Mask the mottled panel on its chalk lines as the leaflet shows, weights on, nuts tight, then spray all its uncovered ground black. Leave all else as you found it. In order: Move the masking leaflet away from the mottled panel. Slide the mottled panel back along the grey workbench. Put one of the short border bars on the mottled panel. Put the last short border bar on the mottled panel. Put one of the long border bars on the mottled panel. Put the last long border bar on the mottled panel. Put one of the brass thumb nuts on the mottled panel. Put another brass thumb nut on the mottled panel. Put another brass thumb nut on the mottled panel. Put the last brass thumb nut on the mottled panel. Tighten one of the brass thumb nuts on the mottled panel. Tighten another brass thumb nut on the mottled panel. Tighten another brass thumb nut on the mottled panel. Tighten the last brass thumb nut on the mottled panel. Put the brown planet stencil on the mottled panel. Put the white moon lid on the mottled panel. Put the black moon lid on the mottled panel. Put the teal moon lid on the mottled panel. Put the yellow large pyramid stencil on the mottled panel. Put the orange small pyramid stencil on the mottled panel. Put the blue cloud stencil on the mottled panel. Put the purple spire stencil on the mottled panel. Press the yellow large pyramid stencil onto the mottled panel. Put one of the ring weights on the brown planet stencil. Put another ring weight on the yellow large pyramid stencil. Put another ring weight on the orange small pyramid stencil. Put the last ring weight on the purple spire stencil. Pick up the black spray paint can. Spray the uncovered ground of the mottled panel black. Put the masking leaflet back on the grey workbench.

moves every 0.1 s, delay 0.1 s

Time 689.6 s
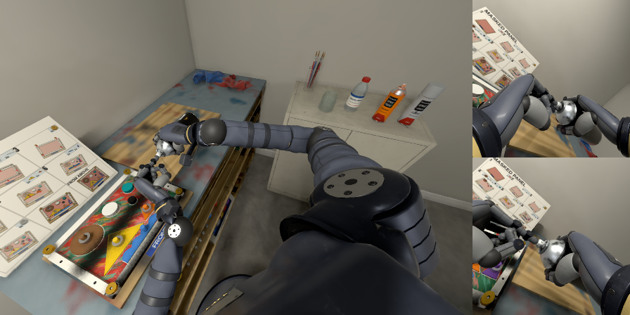C549 R439605351458589518417454531032t510523622i519575624m504565624r488571621l472602603e559587342 L436599334500491600597525502000t521456581i517453624m506457575r490460566l478461560e444632213 E460549

R493497473 L498500488
R491497473 L497501487
R490498474 L495501488i500501500
R490498474 L495501489
R491498474 L496501488
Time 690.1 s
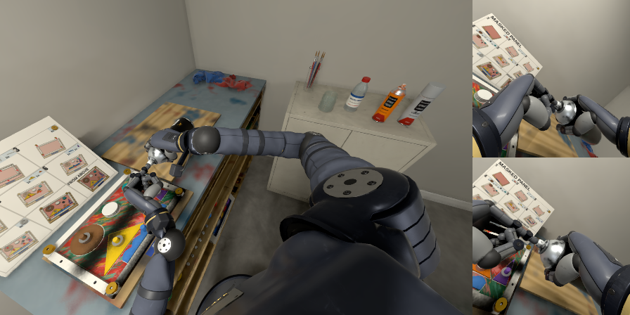C549 R435605342458589518417454531032t510523622i519575624m504565624r488571621l472602603e553592342 L432599326500491600597525502000t521456581i517452625m506457575r490460566l478461560e441632205 E460549

R492498473 L497501488
R492497473 L496501488e491498488
R491498474 L495501488i499500500
R490498474 L495501488
R491498474 L496501488i499500500
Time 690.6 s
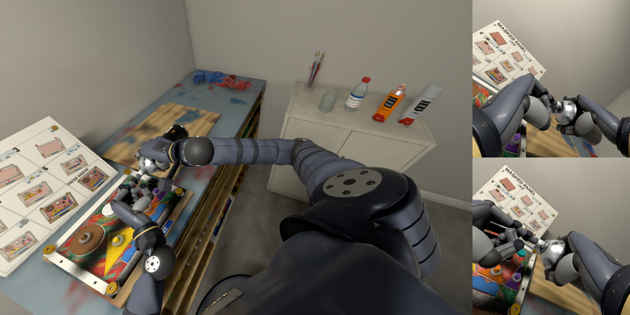C549 R431605333458589518417454531032t510523622i519575624m504565624r488571621l472602603e546596340 L429599317500491600597525502000t521456581i517452624m506457575r490460566l478461560e437632195 E460549

R492498473e482507497 L496501488i500501500
R492498473e482507496 L496501488
R491498474e481508495 L496501488
R491498474e481508495 L496501488
R492498474e480508494 L495501489i500502499
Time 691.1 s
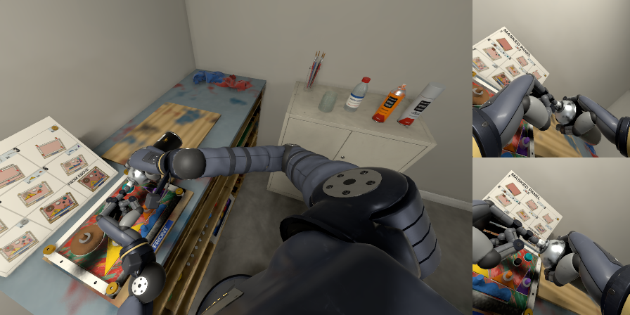C549 R427605324458589518417454531032t510523622i519575624m504565624r488571621l472602603e539600338 L425599307500491600597525502000t521456581i517451625m506457575r490460566l478461560e434630185 E460549

R492498473e480508494 L495501489i500503499
R492498473e480507493 L496501488i500503499
R492497473e480506493 L497501488
R492498473e479507492 L496501488
R492498474e479507492 L496502488
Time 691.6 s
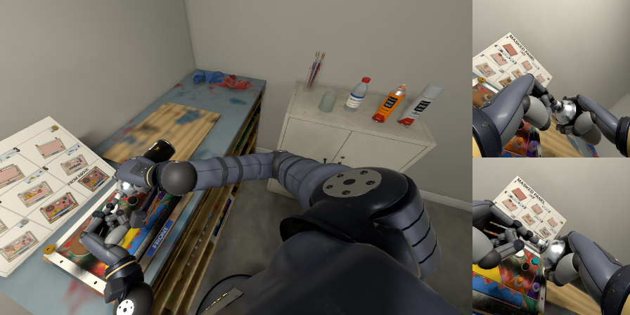C549 R424605314458589518417454531032t510523622i519575624m504565624r488571621l472602603e531604334 L421599298500491600597525502000t521456581i517452625m506457575r490460566l478461560e431627175 E460549

R491498474e479506492 L496501489
R491497474e479505492 L496501489i500503499
R492497474e479505490 L495501488
R492497473e479505490 L495501488
R492498473e478504490 L496501488
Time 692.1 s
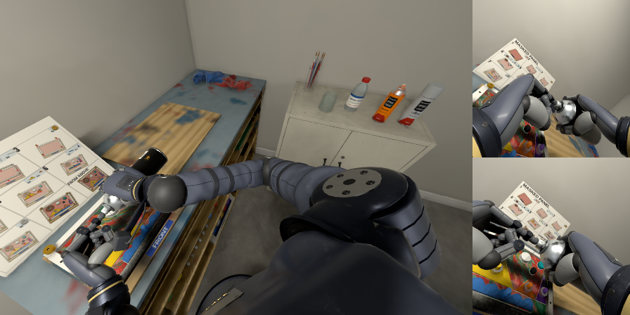C549 R420605305457589518417454531032t510523622i519575624m504565624r488571621l472602603e523607330 L418599289500491600597525502000t521456581i517452625m506457575r490460566l478461560e427622165 E460549

R492498474e479504490 L496501488
R492498474e479504489 L496501488
R492498474e479503488 L496501488
R492497474e479503488 L496501488
R492497474e479503488 L496501488
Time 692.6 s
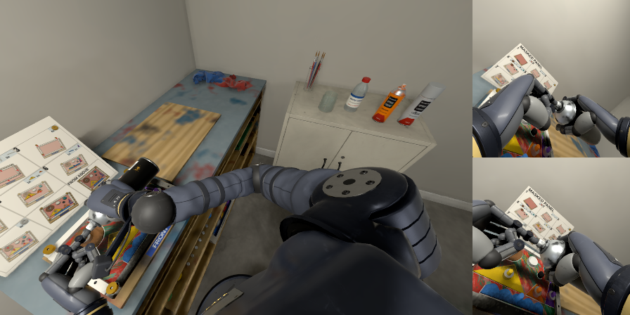C549 R416605295458589518417454531032t510523622i519575624m504565624r488571621l472602603e514609325 L414599279500491600597525502000t521456581i517452625m506457575r490460566l478461560e423615156 E460549

R492498474e479502487 L496501488
R492498474e480501487 L495501489
R492497474e480501487 L496501489i501504499
R492497474e480501486 L496501488
R492498474e480501486 L496501488
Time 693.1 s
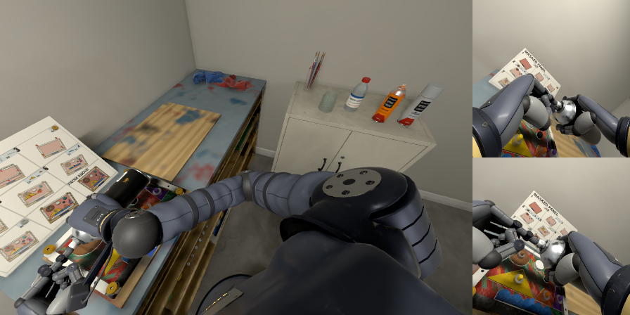C549 R413605286458589518417454531032t510523622i519575624m504565624r488571621l472602603e507611319 L410599270500491600597525502000t521456581i517452625m506457575r490460566l478461560e418606147 E460549

R492498474e481500486 L496501488
R492497474e481499485 L496500489
R493497476e483499486 L496500491i500505498
R495497479e485499488 L497501493
R497497484e489499492 L500501499
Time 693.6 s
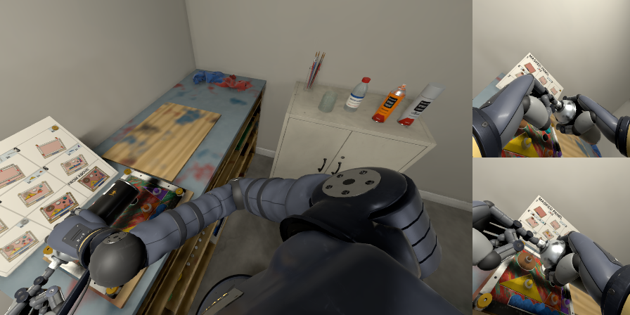C549 R409605277457589518417454531032t510523622i519575624m504565624r488571621l472602603e500611313 L407599261500491600597525503000t521456581i517451625m506457575r490460566l478461560e413595140 E460549

Re492499495 Li501506498
R499497491
hold
L503500505
hold
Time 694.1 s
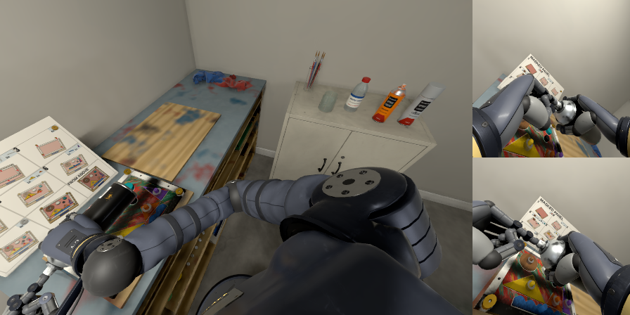C549 R408605275458589518417454531032t509523622i519575624m504565624r488571621l472602603e498611312 L406599259500491600597525503000t521456581i517452624m506457575r490460566l478461560e412592139 E460549

R492497494 L496501508
R481497499 L485501511
R482497502 L485501514
R493497504 L495501516
R502497506 L506500518i501504498
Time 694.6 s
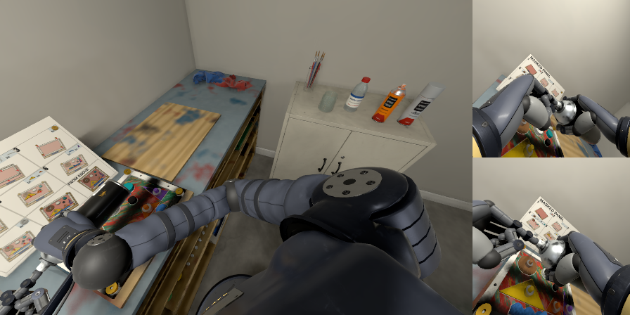C549 R403605278458589518417454530032t509523622i520575624m504565624r488571621l472602603e497610312 L401599261500491600597525502000t521456581i517452624m506457575r490460566l478461560e410592141 E460549

R507496508e505497510 L511499521
R507496510e506496511 L511500522i500503499
R506497510e507497510 L510500522
R505498510e508498509 L509501522
R505498509e508498508 L509501522
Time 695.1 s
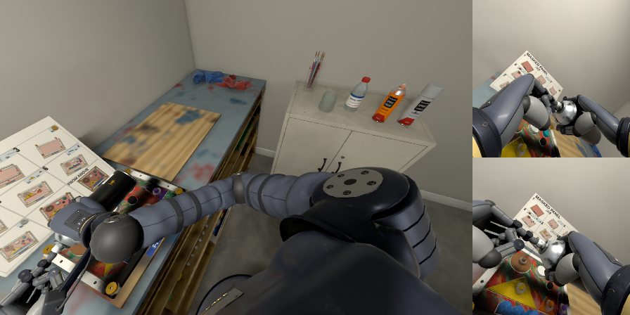C549 R406605286457589518417454530032t510523622i520575624m504565624r488571621l472602603e502609318 L403599270500491600597525503000t521456580i517453624m506457575r490460566l478461560e414603146 E460549

R506497509e508498509 L510501522
R507497509e508497509 L511501522
R506497510e508497509 L510501522
R505497510e508497508 L510501522i500502498
R505498509e509497508 L509501522
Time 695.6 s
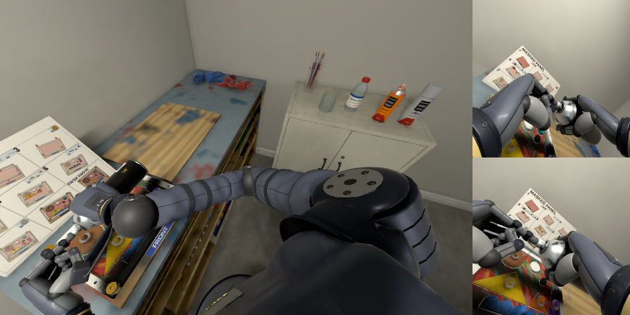C549 R410605295457589518417454530032t510523622i520575624m504565624r488571621l472602603e509608324 L407599279500491600597525503000t521456580i517453624m506457575r490460566l478461560e418613155 E460549

R506497509e509496508 L510501522i500502499
R506497510e508496508 L511501522
R506497510e509497508 L510501522i500500499
R506498510e509496508 L510501523i500499500
R505498510e509495508 L510501522
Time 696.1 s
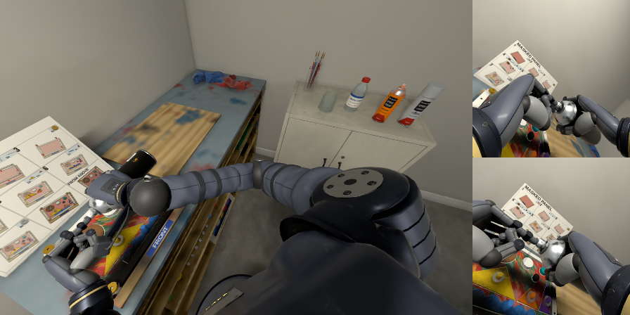C549 R413605305457589518417454530032t510523622i520575624m504565624r488571621l472602603e517607329 L411599288500491600597525503000t521456580i517454624m506457575r490460566l478461560e422620165 E460549

R506497510e509495507 L510501522i499498500
R506497510e510496507 L510501522i499498500
R506498509e509496507 L510501522i499497500
R505498509e509495507 L510501522i499497501
R505497510e509495506 L510501522i499496501
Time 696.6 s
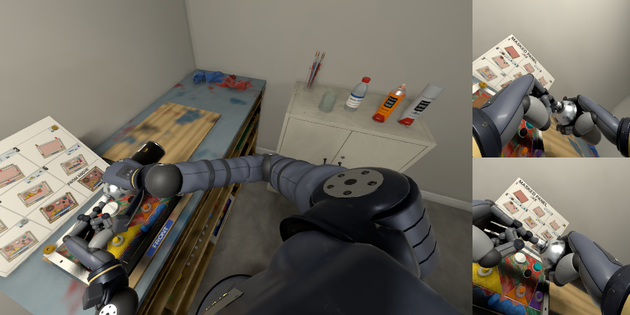C549 R417605314457589518417454530032t510523622i520575624m504565624r488571621l472602603e524604333 L414599298500491600597525502000t521456580i517453624m506457575r490460566l478461560e425625175 E460549

R506497510e510495506 L510501522i499496501
R506498509e510494506 L509501522i499496501
R506497509e510494506 L509501522i499496500
R506497509e510494505 L509501522
R506498509e510494505 L509501522i499496501
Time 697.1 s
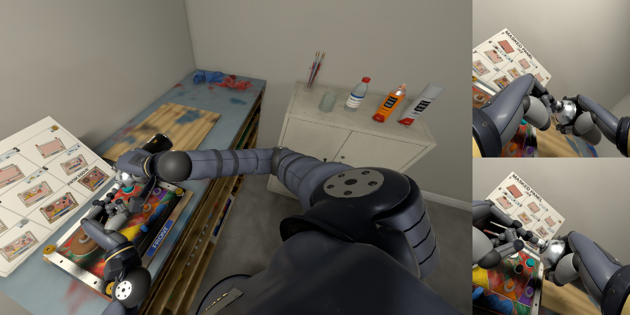C549 R421605323458589518417454531032t511523622i520575624m504565624r488571621l472602603e532601337 L418599307500491600597525502000t521456581i517452625m506457575r490460566l478461560e429629185 E460549

R505498510e510494505 L509501522i499495501
R505498510e510494505 L510501522i498494501
R506497510e510494504 L510500522
R506497509e510494504 L509501522i498494501
R506498509e510494504 L509501522
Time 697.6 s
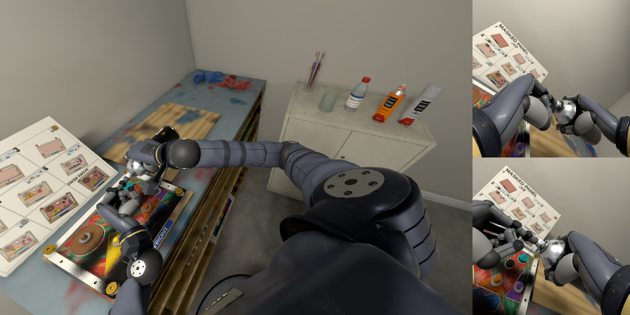C549 R424605333458589518417454531032t511523622i520575624m504565624r488570621l472602603e539598339 L422599316500491600597525502000t521456581i517451625m506457575r490460566l478461560e432631195 E460549

R505498509e510494504 L509501522
R505498509e509494504 L509501522i498493501
R506497510e510493504 L509500522
R506497509t504526494e510493503 L509500522
R506498509e509494502 L509501522i498493501
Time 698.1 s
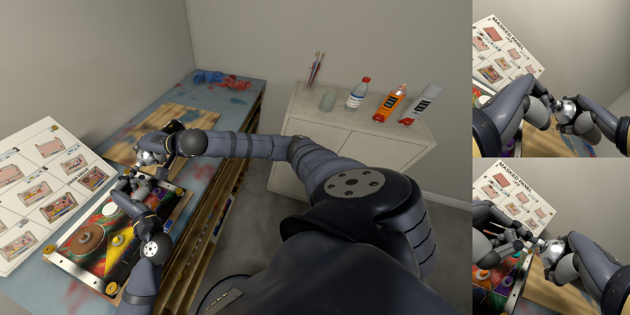C549 R428605342458589518417454531032t511523622i519575624m504565624r488570621l472602603e546594342 L426599326500491600597525502000t521456581i517450625m506457575r490460566l478461560e435631204 E460549

R505498509e510494503 L509501522
R505498509e508493503 L508500522
R505498508 L508500521
R504498506 L507501519
R502497501 L506500514i498492501
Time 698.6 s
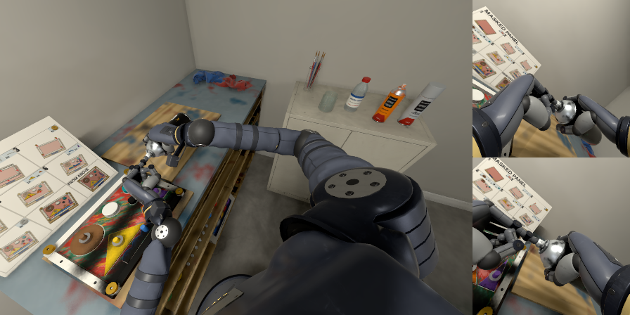C549 R432605351458589518417454531032t510523622i519575624m504565624r488570621l472602603e551590343 L429599335500491600597525502000t521456581i517450625m506457575r490460566l478461560e438631213 E460549

R500497496
hold
hold
hold
R497498493 L499501506
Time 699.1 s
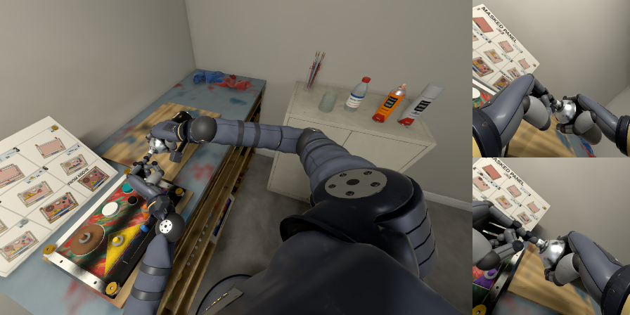C549 R433605354458589518417454531032t510523622i519575624m504565624r488570621l472602603e552589343 L430599337500491600597525502000t521456581i517449625m506457575r490460566l478461560e439630216 E460549

R487498496 L490501511
R478498499 L482501515
R480498492t507526493 L484501508
R487498483 L491501498
R492497476 L496500491
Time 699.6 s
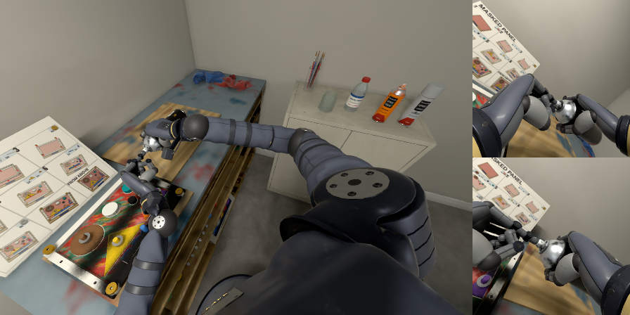C549 R427605356458589518417454531032t510523622i519575624m504565624r488570621l472602603e546590343 L425599339500491600597525502000t521456581i517450625m506457575r490460566l478461560e436630217 E460549

R493497473 L497499488
R492498472 L496500488
R491499473 L494501489e492500488
R490498473 L494501489e491500488
R491498473 L495501488
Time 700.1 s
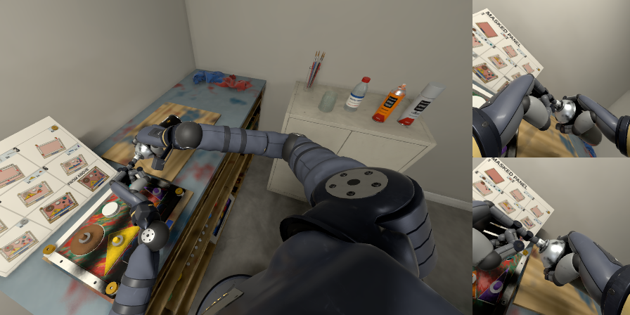C549 R423605347458589518417454531032t512524622i519575624m504565624r488570621l472602603e541593342 L421599331500491600597525502000t521456581i517449625m506457575r490460566l478461560e433631209 E460549

R492498472 L495501488
R492497472 L495500488i499494501
R491497473 L495500488
R491498473 L495501488
R491498473e486505496 L495501489i499495501
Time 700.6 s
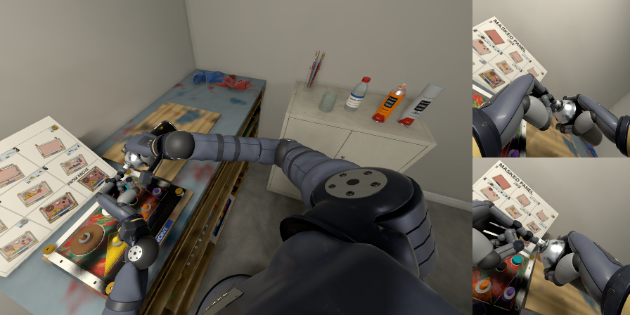C549 R419605338458589519417454531032t512524622i519575624m504565624r488570621l472602603e535597340 L417599322500491600597525502000t521456581i517449625m506457575r490460566l478461560e430630199 E460549

R492498473e486504496 L495501488
R492498472e485505495 L495501488
R492498472e484506494 L495501488
R491498473e484506494 L495501488
R491498473e484506493 L495501489
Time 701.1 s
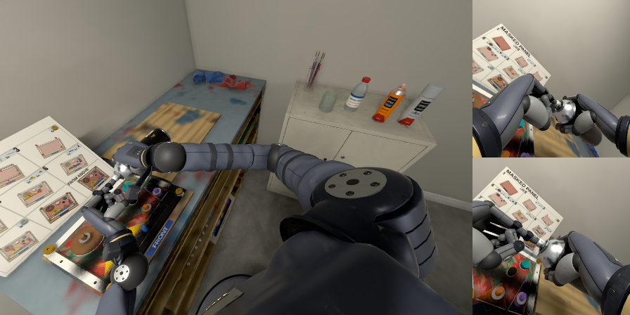C549 R416605328458589519417454531032t512524622i519575624m504565624r488570621l472602603e529600337 L414599312500491600597525502000t521456581i517449625m506457575r490460566l478461560e427629189 E460549

R492498473e484506493 L496501488
R492497472e483505493 L496501488
R492498473e483505492 L495501488
R492497473e483504492 L495500488i499496500
R492498473e483504492 L495501488
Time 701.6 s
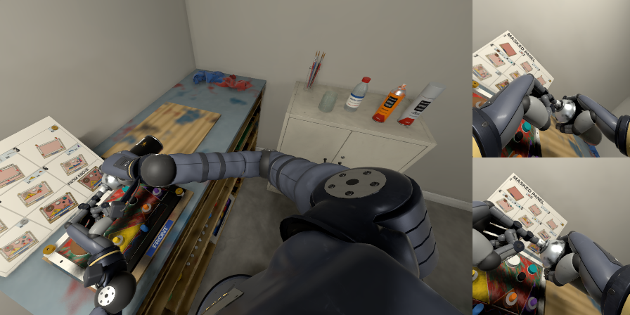C549 R412605319458589518417454531032t512524622i519575624m504565624r488570621l472602603e522603334 L410599303500491600597525502000t521456581i517449625m506457575r490460566l478461560e424626179 E460549

R492498473e483504492 L495501488
R492498473e482504491 L495501488
R492497473e482503491 L496500488
R492497473e482503490 L496501488
R492497473e482503490 L495501488
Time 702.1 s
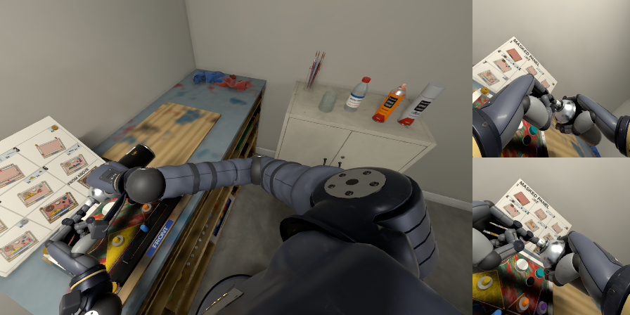C549 R408605310458589518417454531032t511524622i519575624m504565624r488570621l472602603e515605330 L406599293500491600597525502000t521456581i517449625m506457575r490460566l478461560e421622169 E460549

R492498473e483502490 L495501489
R492498473e483502489 L495501489i499497500
R492497473e482502489 L495500488
R492498472e482502489 L496501488
R492497473e483501489 L496501488
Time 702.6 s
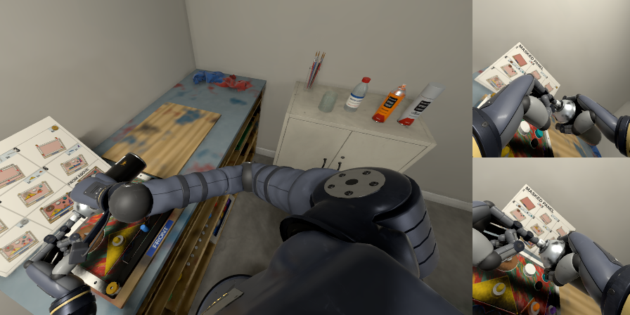C549 R405605300458589518417454531032t511524622i519575624m504565624r488570621l472602603e508606325 L403599284500491600597525502000t521456581i517449625m506457575r490460566l478461560e418615159 E460549

R493497473e483501488 L496500488
R493497473e483501488 L495500488
R492498473e482500487 L495501488
R492498473e483500487 L495501489
R492497473e484500487 L496501488
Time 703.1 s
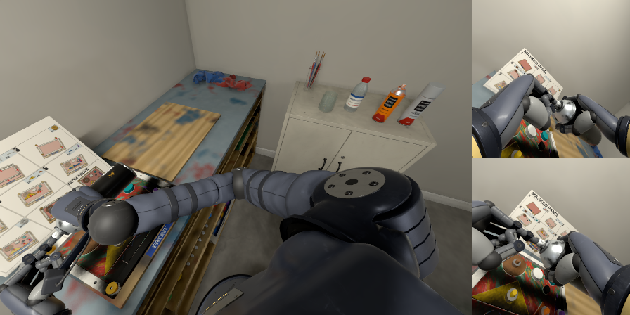C549 R401605291458589518417454531032t511524622i519575624m504565624r488570621l472602603e501607319 L399599275500491600597525502000t521456581i517449625m506457575r490460566l478461560e415607150 E460549

R493497473e483499487 L496500488
R493497473e484498487 L496500489
R493497475e484496490 L496500490
R495498478e486493494 L497501493
R497497484e489494497 L500501499i499497500
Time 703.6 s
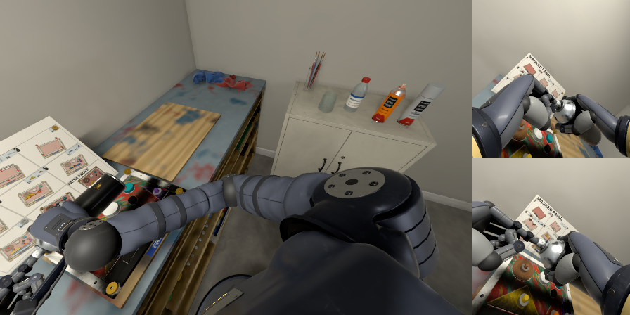C549 R397605282458589518417454531032t511524622i519575624m504565624r488570621l472602603e495607314 L395599266500491600597525502000t521456581i517449625m506457575r490460566l478461560e412597143 E460549

Re493497498 L502500504
R500497490
hold
L502500505
hold
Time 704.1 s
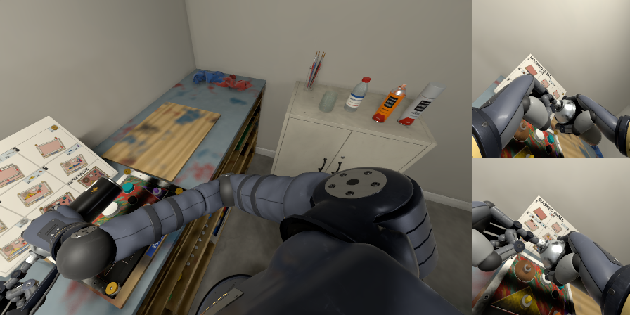C549 R397605280458589519417454531032t511524622i519575624m504565624r488570621l472602603e493606314 L395599264500491600597525503000t521456581i517449625m506457575r490460566l478461560e411595142 E460549

R492497493e491490503 L495500508
R481497497e484477510 L484500512
R482497501e486475513 L485500515i499497500
R493498503e495483513 L496501517
R503497504e502490512 L506500519
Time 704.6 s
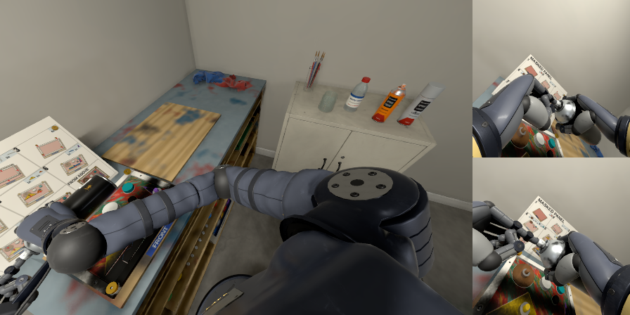C549 R391605283458589518417454531032t511524622i519575624m504565624r488570621l472602603e490600318 L389599266500491600597525502000t521456581i517449625m506457575r490460566l478461560e409595144 E460549

R508496506e506495511 L511499521
R508497508e508497510 L511500522
R506497508e508498509 L509500522
R505497508e508497509 L508500523
R506498508e508497509 L509501522
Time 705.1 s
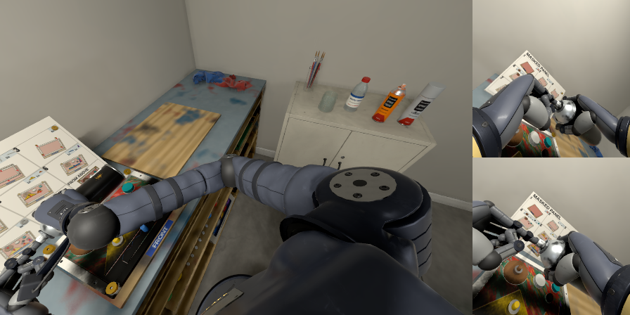C549 R394605291458589518417454531032t511524622i519575624m504565624r488570621l472602603e495597325 L392599275500491600597525503000t521456581i517450625m506457575r490460566l478461560e412604150 E460549

R507497508e508497509 L510500522
R507497508e508497508 L510500523
R506497509e509497508 L510500523i499495501
R506497508e509497508 L510501522
R506497508e509501505 L510501522
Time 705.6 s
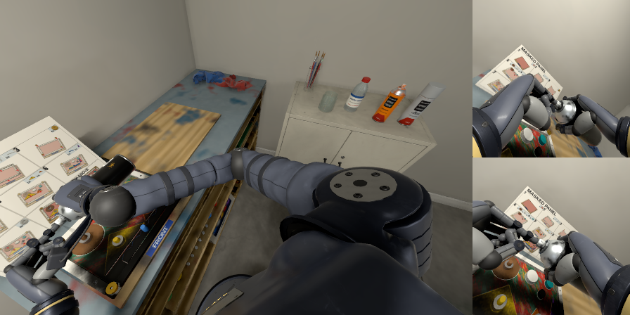C549 R398605300458589518417454531032t511524622i519575624m504565624r488570621l472602603e502596330 L396599284500491600597525503000t521456581i517450625m506457575r490460566l478461560e414613159 E460549

R506497508e509503503 L509500522
R506498508e509500504 L509500523
R506498508e510497507 L510501523
R506498508e510497507 L510501523
R506497508e509497507 L510501522
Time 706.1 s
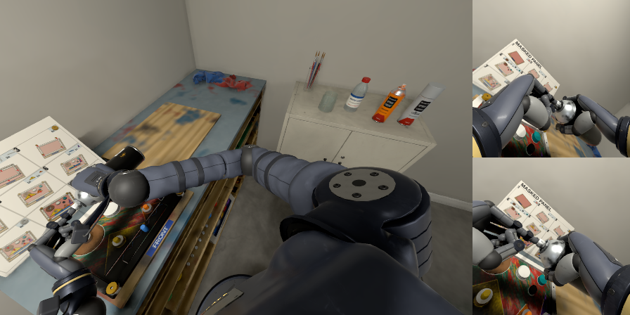C549 R402605310458589518417454531032t511524622i519575624m504565624r488570621l472602603e509597334 L399599293500491600597525503000t521456581i517450625m506457575r490460566l478461560e417619169 E460549

R506497508e509496507 L509501522
R506498508e509496506 L509501523
R506497508e510495507 L509500523
R506498508e510495506 L510501522
R506497508e509496505 L510501522
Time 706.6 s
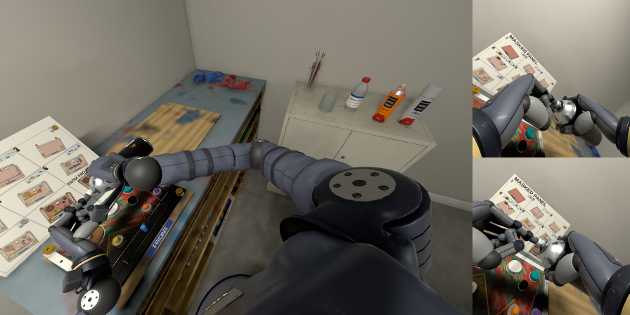C549 R405605319458589519417454531032t511524622i519575624m504565624r488570621l472602603e516595338 L403599303500491600597525503000t521456581i517450625m506457575r490460566l478461560e419624179 E460549

R506497508e509496505 L510501523
R506498508e509495506 L509500523
R505498508e509495505 L509501522i499495501
R505497508e509495505 L510501522
R506497508e509495505 L510500523
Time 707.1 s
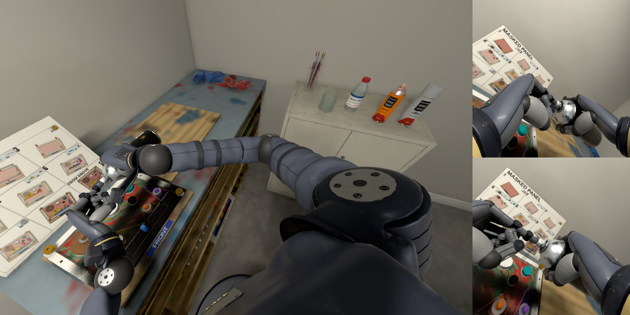C549 R409605328458589518417454531032t512524622i519575624m504565624r488570621l472602603e523592341 L407599312500491600597525503000t521456581i517450625m506457575r490460566l478461560e422627189 E460549

R506497508e509495505 L510500523
R505498508e509495504 L509501522
R505497508e509495504 L509501523
R505498508e509495504 L510501523i499494501
R505497508e509495504 L510500522i499494501
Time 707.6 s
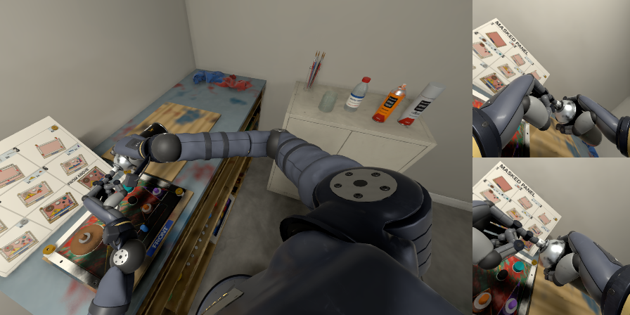C549 R413605338458589518417454531032t512524622i519575624m504565624r488570621l472602603e530590344 L410599321500491600597525503000t521456581i517450625m506457575r490460566l478461560e425629198 E460549

R505497508e509495503 L510500522i499494501
R505497508e509494503 L509500523
R505498508e509494503 L509501523
R505498508e508495503 L509501522
R505498508e508495503 L509501522
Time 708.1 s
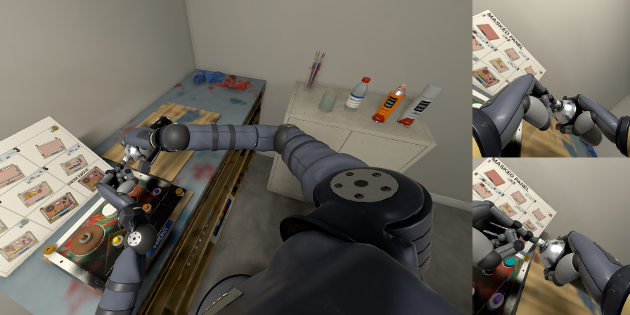C549 R416605347458589518417454531032t512524622i519575624m504565624r488570621l472602603e536587346 L414599331500491600597525502000t521456581i517449625m506457575r490460566l478461560e428629208 E460549

R505497508e508494503 L509500523
R505497508e508493503 L510500523
R504497507 L509500521
R504498505 L508501519i499494501
R502497500 L506500514
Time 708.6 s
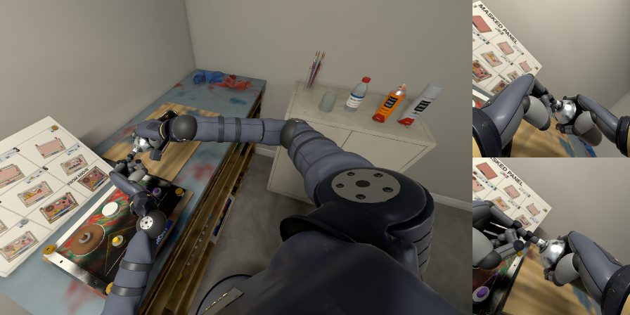C549 R420605356458589518417454531032t512524622i519575624m504565624r488570621l472602603e541583347 L418599340500491600597525502000t521456581i517449625m506457575r490460566l478461560e431628217 E460549

hold
Li499494501
L502501505i499494501
Li499494501
Li499494501
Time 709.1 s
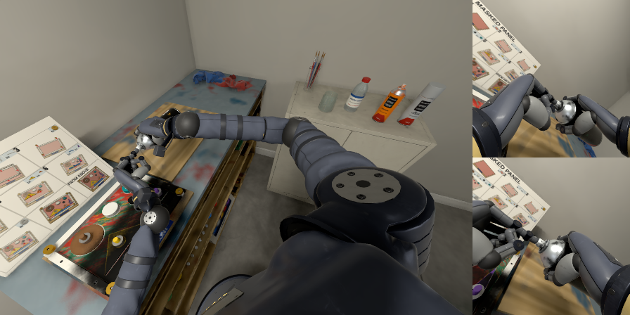C549 R421605359458589518417454531032t512524622i519575624m504565624r488570621l472602603e542582348 L419599342500491600597525502000t521456581i517450625m506457575r490460566l478461560e431628219 E460549

R493498493 L498501507i499494501
R483498496 L488501512i499494501
R474498500 L479501516
R470497501 L474500517
R473498497 L478501513i499494501
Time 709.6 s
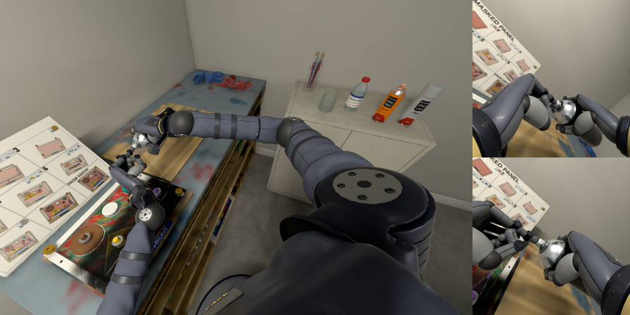C549 R416605361458589518417454531032t512524622i519575624m504565624r488570621l472602603e536582348 L413599345500491600597525502000t521456581i517449625m506457575r490460566l478461560e429627221 E460549

R482497488 L487500503i499494501
R490496479 L496499495
R493496474 L498499490
R491497472 L496500488i499494501e492501488
R489498472 L495501488e491500488
